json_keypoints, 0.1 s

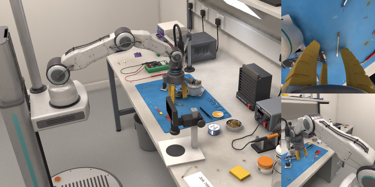R 615 -65 17, -1 0 -100, -65 -76 0, 66. Camera 61 -1503 937, 21 84 -50, 95 -29 -8
{"arm": {"points": [615.3, -64.6, 136.5, 642.5, -32.1, 16.3, 586.7, -97.0, 16.7]}}

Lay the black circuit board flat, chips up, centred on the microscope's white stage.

{"arm": {"points": [615.8, -65.0, 135.2, 633.0, -44.7, 15.1, 597.6, -85.4, 15.3]}}
